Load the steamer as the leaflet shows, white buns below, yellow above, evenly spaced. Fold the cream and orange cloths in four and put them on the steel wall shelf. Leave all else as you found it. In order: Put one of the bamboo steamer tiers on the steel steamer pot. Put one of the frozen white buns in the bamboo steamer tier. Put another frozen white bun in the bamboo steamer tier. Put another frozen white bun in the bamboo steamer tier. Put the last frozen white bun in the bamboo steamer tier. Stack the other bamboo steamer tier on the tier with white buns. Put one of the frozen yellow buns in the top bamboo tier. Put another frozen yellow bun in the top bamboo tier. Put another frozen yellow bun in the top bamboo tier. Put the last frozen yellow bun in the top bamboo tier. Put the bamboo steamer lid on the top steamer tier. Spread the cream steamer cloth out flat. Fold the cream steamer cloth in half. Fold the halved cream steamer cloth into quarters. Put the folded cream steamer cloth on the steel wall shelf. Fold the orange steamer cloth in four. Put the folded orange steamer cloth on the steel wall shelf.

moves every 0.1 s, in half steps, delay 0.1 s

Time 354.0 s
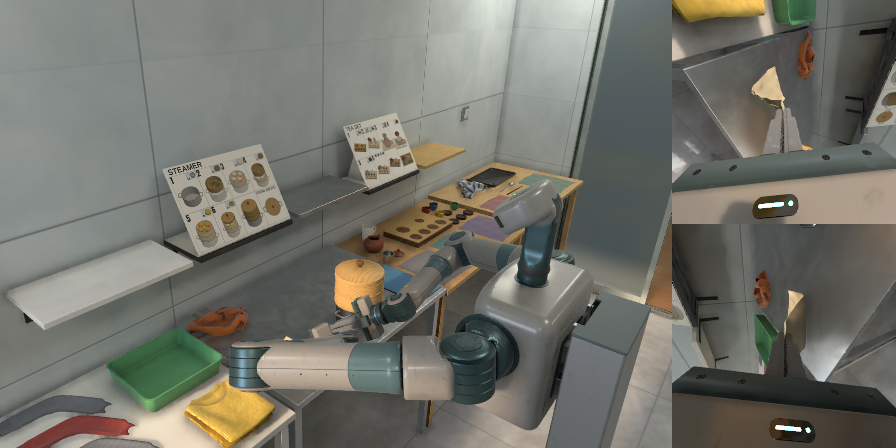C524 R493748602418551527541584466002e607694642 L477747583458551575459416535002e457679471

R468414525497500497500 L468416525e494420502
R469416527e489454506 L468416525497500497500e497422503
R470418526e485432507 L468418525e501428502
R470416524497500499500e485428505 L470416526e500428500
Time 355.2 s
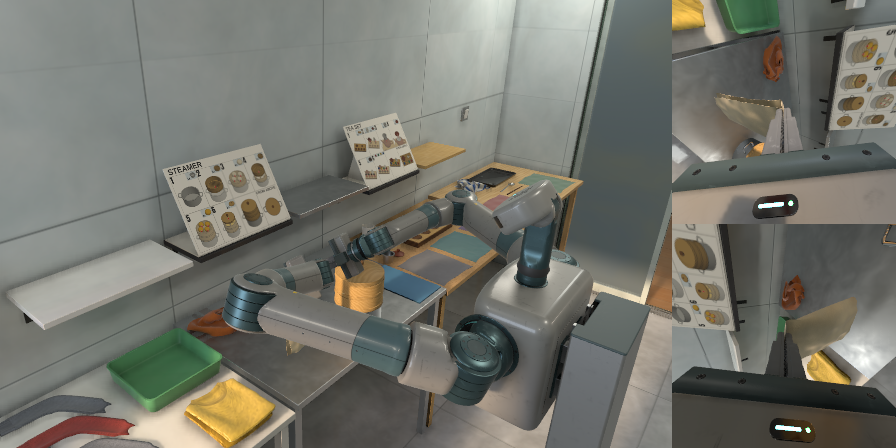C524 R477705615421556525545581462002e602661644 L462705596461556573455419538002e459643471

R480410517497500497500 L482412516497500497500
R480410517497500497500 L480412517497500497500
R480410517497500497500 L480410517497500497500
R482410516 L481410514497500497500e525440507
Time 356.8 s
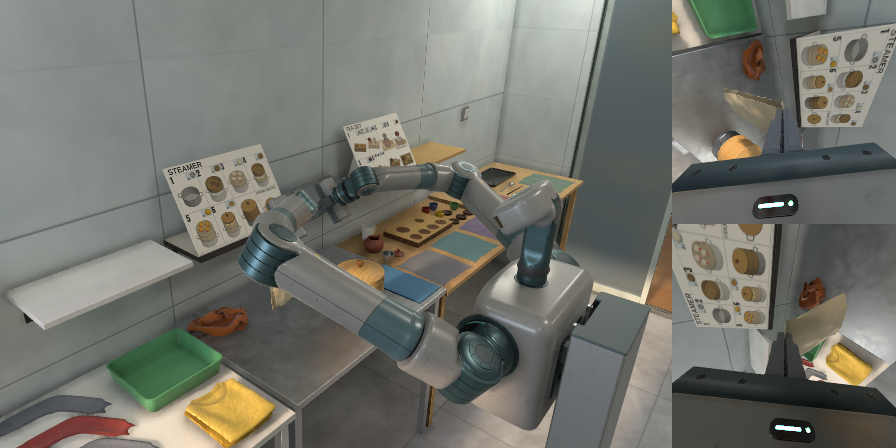C524 R468668623424561523549577459002e599636638 L453668604464561571451423541002e469617472

R501480497e496486499 L501482497e500484506
R503466497e496472499 L501466497e500470506
R503452497e496460499 L503454497e500460506
R504442499e495452497 L503442497e500454506
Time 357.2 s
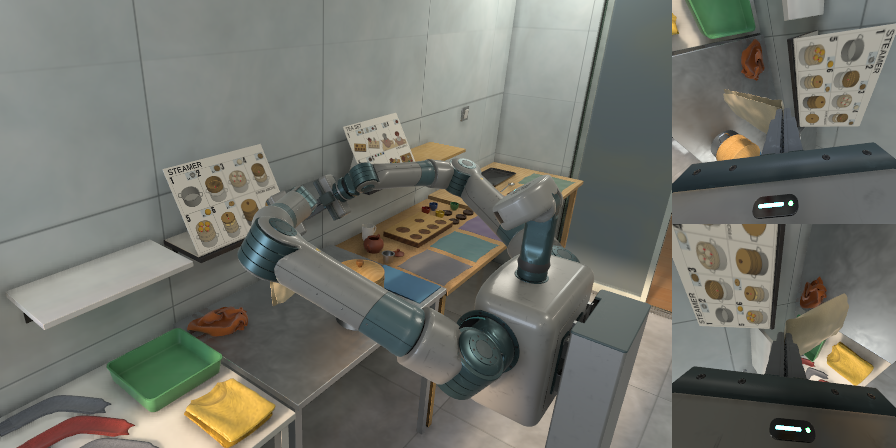C524 R468665623424561523549577459002e599633638 L452665604464561571451423541002e470614471

R504436499e495448497 L503436497e500452506
R502440499e495450497 L501440497e500452506
R501444497e495452497 L502446499e500454506
R502450499e496456499 L502450499e498456507
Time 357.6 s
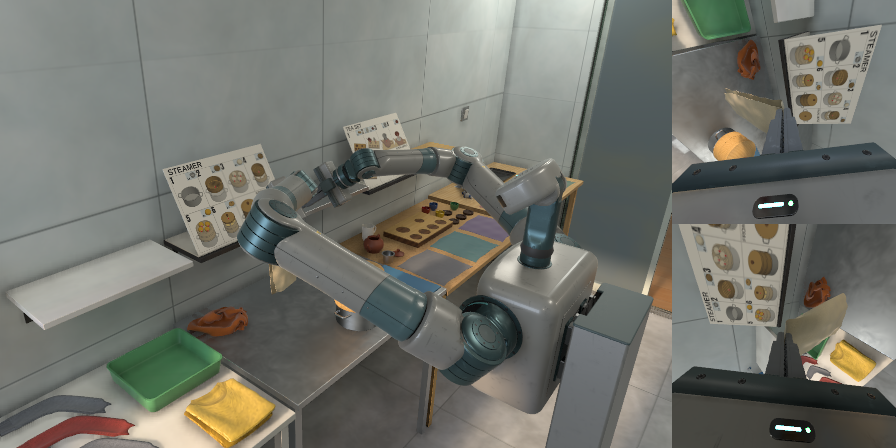C524 R468654623424561523549577459002e599624637 L453654604464561570451423542002e470605471

R502450499e496456499 L502450499e498454507
R504448499e496454499 L501448497e498454507
R503450497e496454499 L503450497e498454507
R503446497e496452499 L503446497e500454506
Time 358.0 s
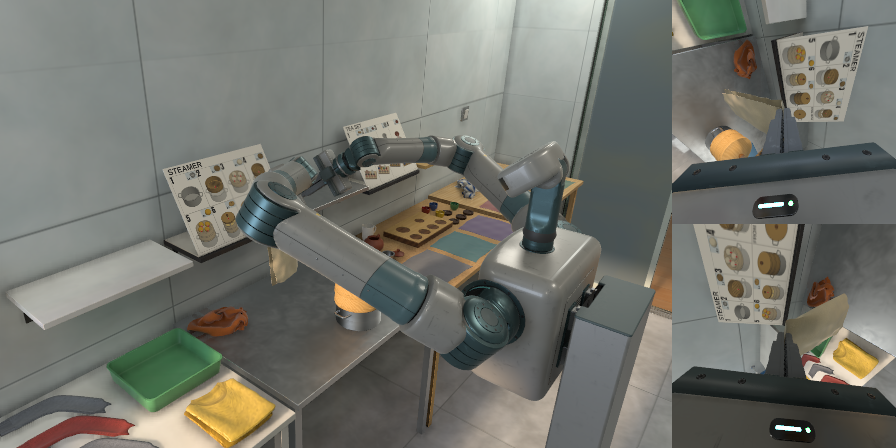C524 R468646623424561523549577459002e599615637 L452646604464561571451423542002e470596471

R501448497e496454499 L503448497e498454507
R501446497e496452499 L501446497e498454507
R502446499e496452499 L501446497e498452507
R504446499e496452499 L502446499e500452506
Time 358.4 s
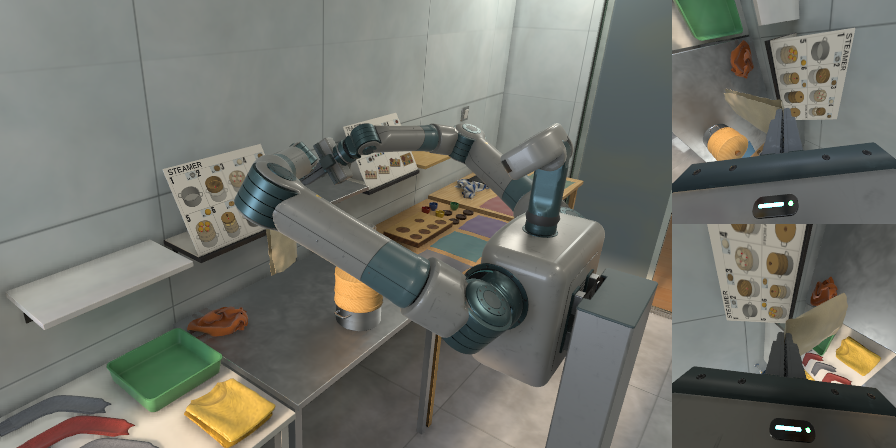C524 R468637623424561523549577459002e599606637 L453637604464561570451423541002e470587471

R504446499e496454499 L504448499e500454506
R503450497e496456499 L503450497e498456507
R503454497e494456500 L503456497e498458507
R501466497e494464502 L501466497e496464508
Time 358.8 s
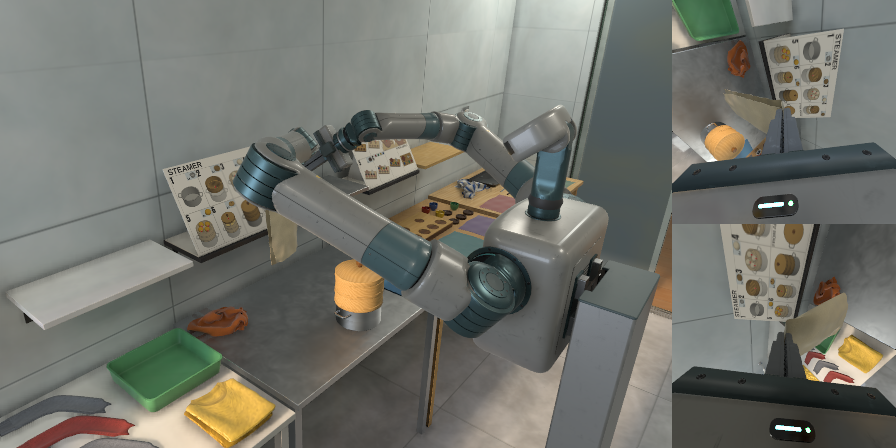C524 R468628623424561523549577459002e599597638 L453628604464561571451423541002e470578471

R501480497 L501480497
hold
hold
R504496499
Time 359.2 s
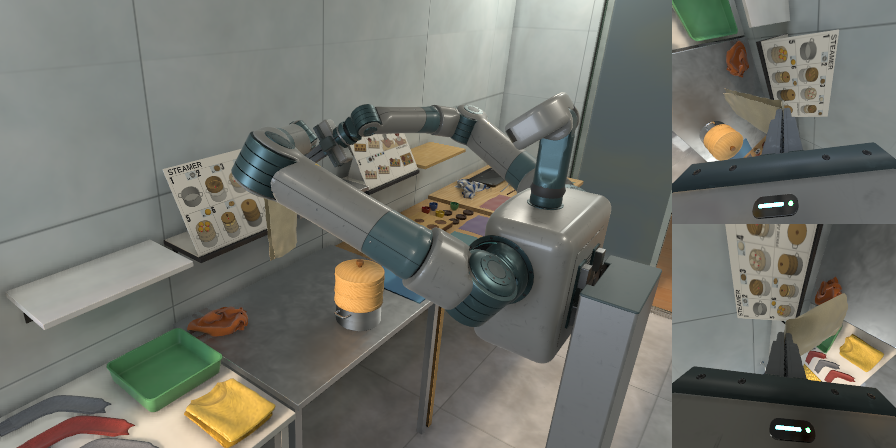C524 R468625623424561523549577459002e598592638 L452625604464561570451423541002e469573471

hold
hold
hold
hold
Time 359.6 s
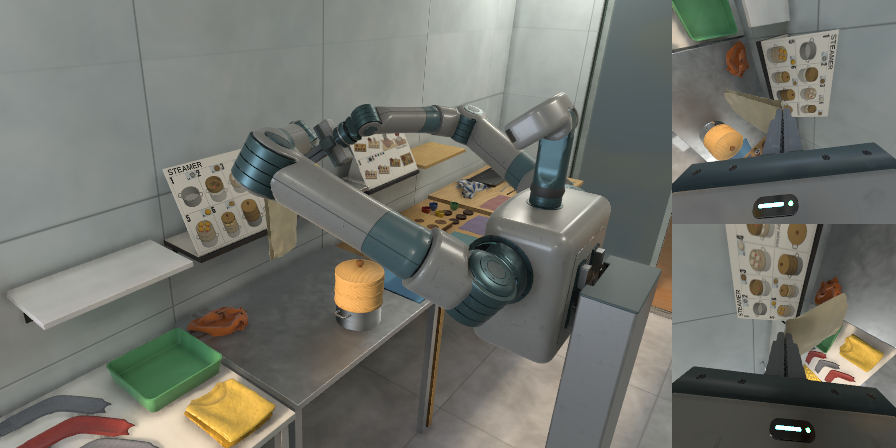C524 R468625623424561523549577459002e599592638 L453625604464561571451423541002e469573471

hold
B501498500
B502493500
B505486500
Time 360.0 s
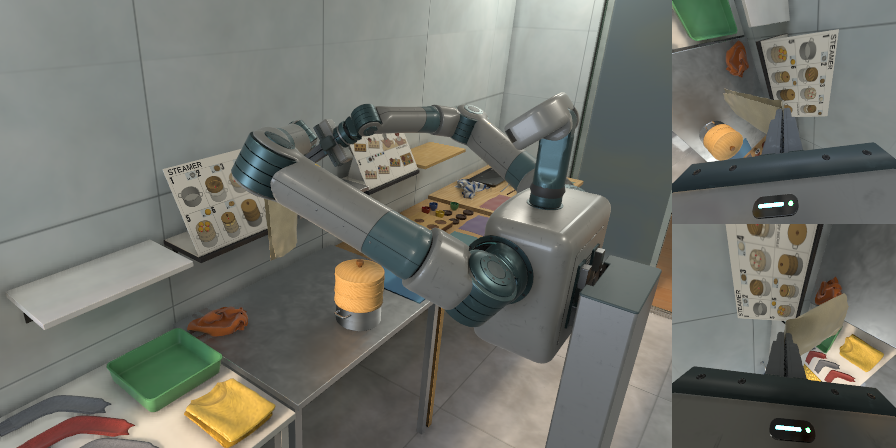C524 R468624623424561523549577459002e599592638 L452624604464561571451423541002e470573472

B507480500
L509498508 B510474501
B512467501
B514461500
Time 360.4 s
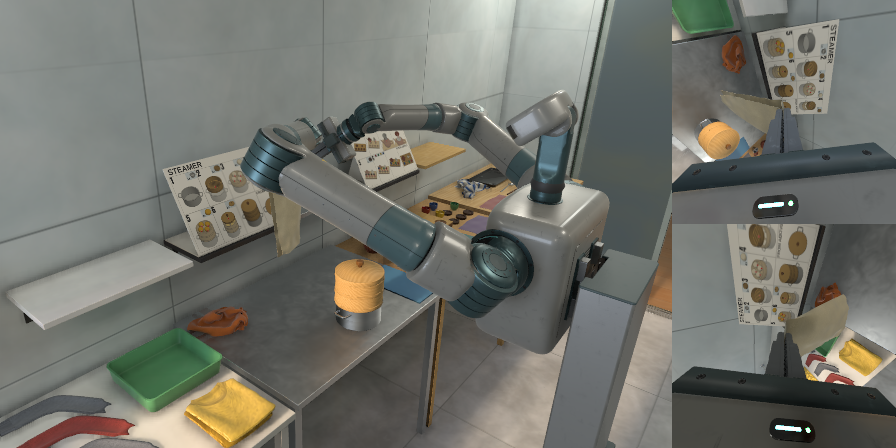C524 R472624634424561523549577459002e603592650 L457625615464561571451423541002e474573484

B516457500
B518452501
B519447501
B520443501
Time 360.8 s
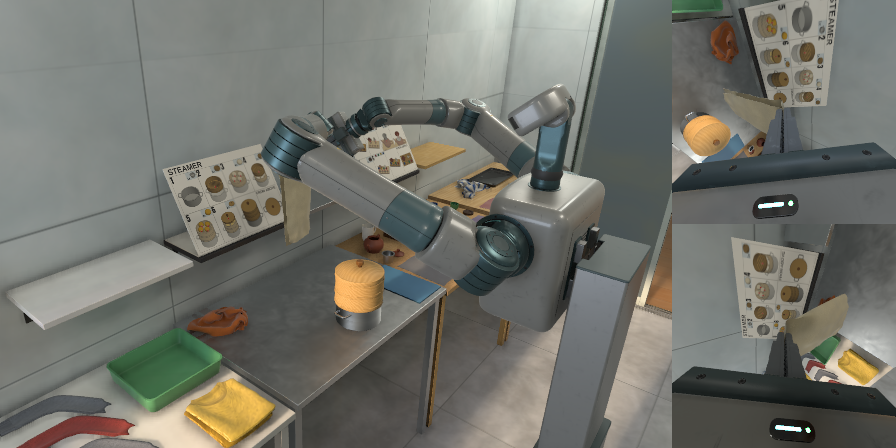C524 R478624652424561523549577459002e608592665 L463624632464561571451423541002e479573498

B522440501
B524437501
B524435501
B524433501
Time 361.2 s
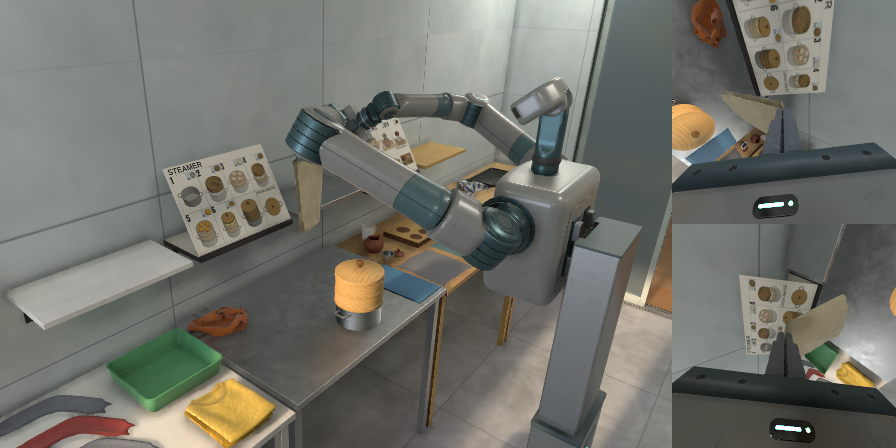C524 R488624678424561523549577459002e617592690 L472624659464561570451423541002e488573523

B525432501
B526432501
B525432501
B524432500
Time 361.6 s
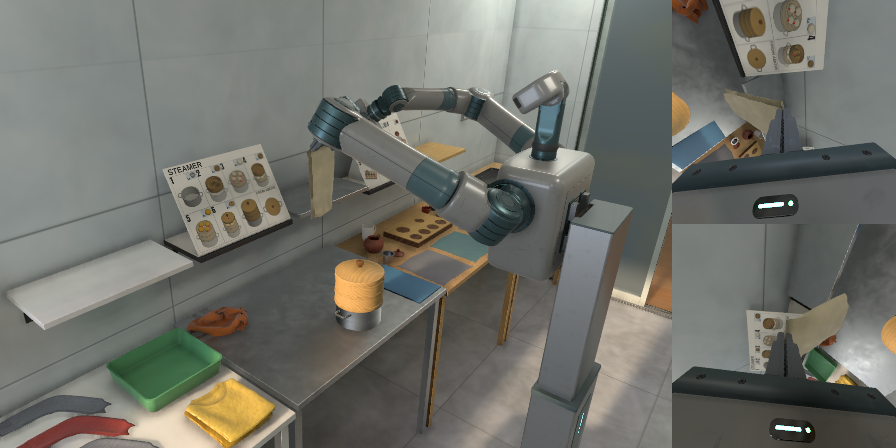C524 R498624707424561522550577459002e627592720 L482624688463561570451423541002e499573552

B524434501
B524436501
B523438501
B521442501
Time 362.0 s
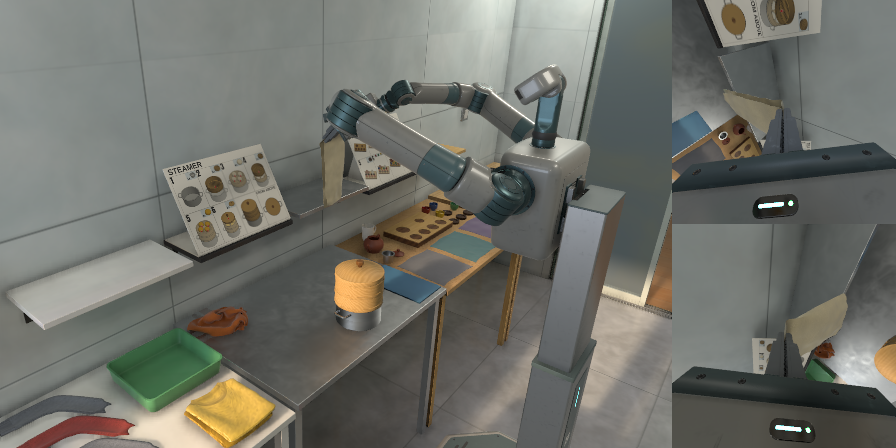C524 R508625736424561522550577459002e636592749 L492624717463561570451423541002e509573581

B520446501
B518450500
B516454500
B515460501
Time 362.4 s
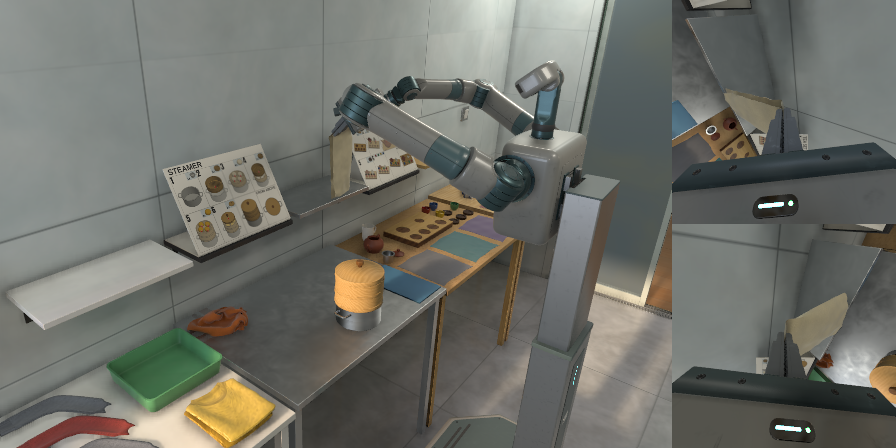C524 R516625759424561522550577459002e645592773 L500625740463561570451423541002e518573605

B513465501
B511471500
B508477500
B506484500
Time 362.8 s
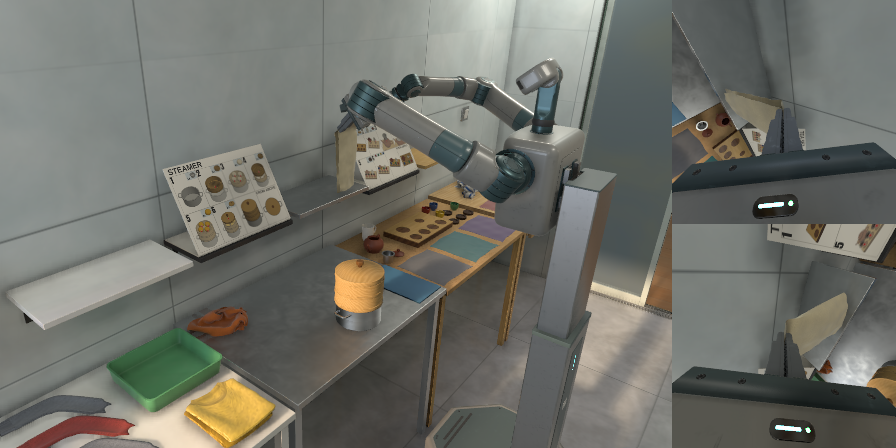C524 R520625773424561522550577459002e650592788 L505625754463561570451423541002e523573620

B504490500
hold
hold
hold
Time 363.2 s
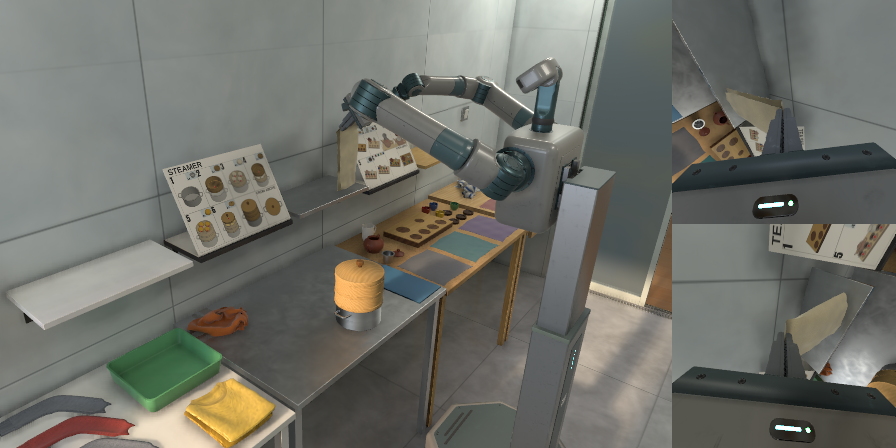C524 R522625777424561522550577459002e651592793 L506624757463561570451423541002e525573625

hold
hold
hold
hold
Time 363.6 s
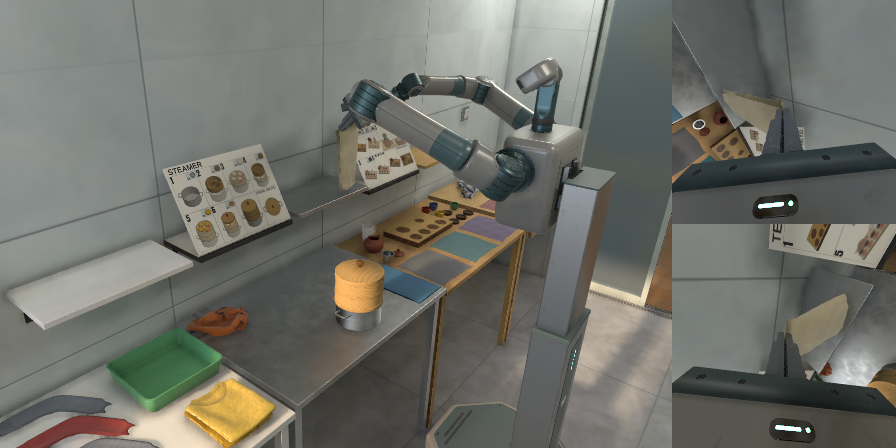C524 R521624776424561522550577460002e651592793 L506624757463561570450423541002e525573625

hold
hold
hold
hold
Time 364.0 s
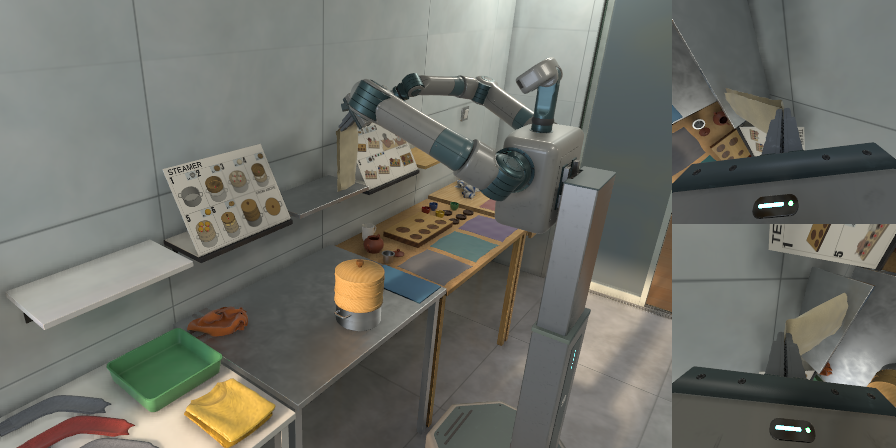C524 R521625776424561522550577459002e651592793 L506624757463561570450423541002e525573625

hold
hold
hold
hold
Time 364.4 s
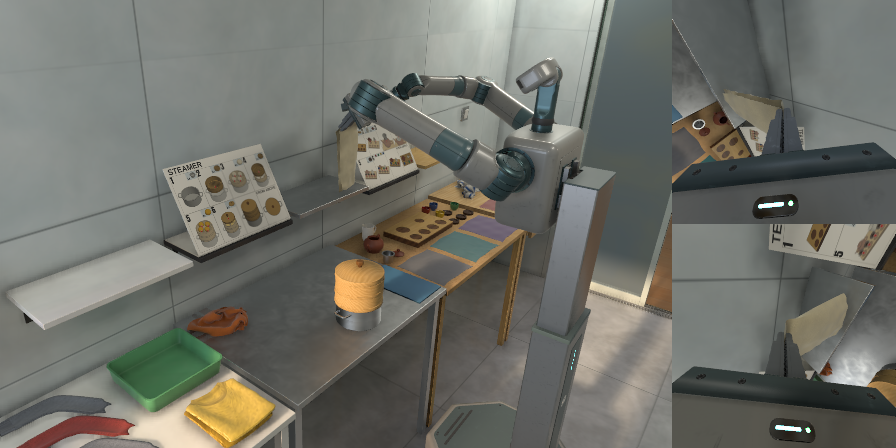C524 R521625776424561522550577459002e651592793 L506624757463561570450423541002e525573625

hold
hold
hold
hold
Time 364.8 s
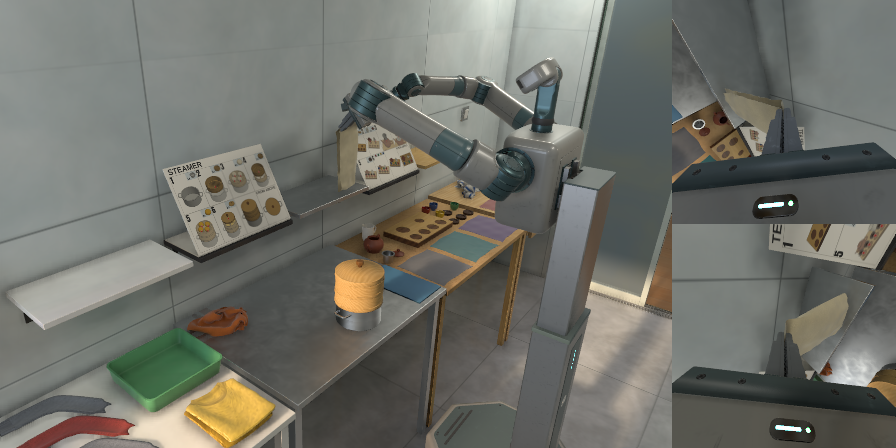C524 R521624776424561522550577459002e651592793 L506624757463561570450423541002e525573625

hold
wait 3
R497506499 L497506499
R489514499 L489514499
R482526502500502500500 L479526500
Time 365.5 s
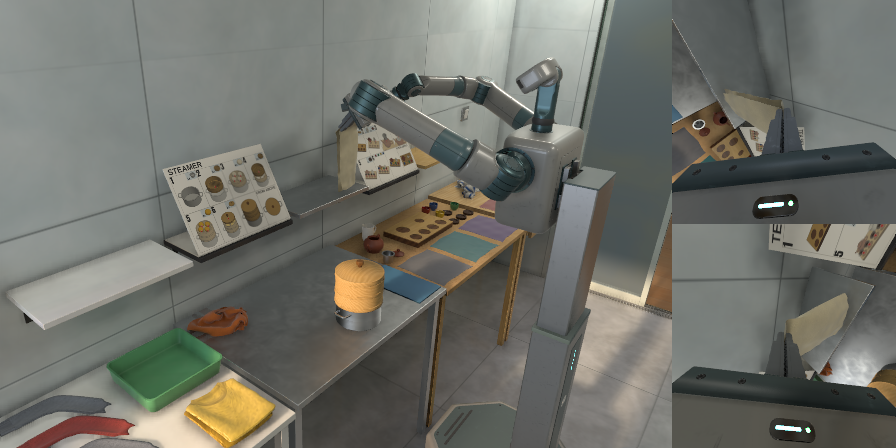C524 R521625776424561522550577459002e651592793 L505625757463561570450423541002e525573625

R474532504 L471532503500502500500
R471536507 L469536508
R470536512 L468536512
R472534517 L471534515
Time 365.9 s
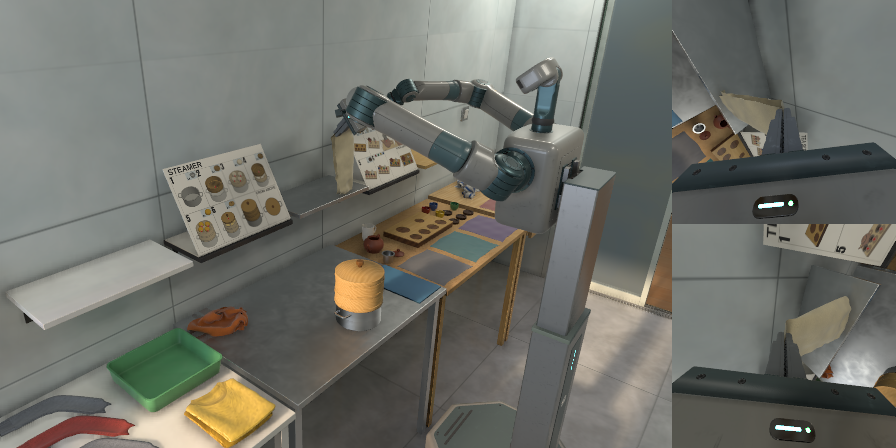C524 R516631777424561523550576459002e647596792 L500631758464561570451424541002e523577626

R473532519 L473532519
R473532521 L473532521
R473532521 L471532522e496528533
R472532524 L471532522e498528532
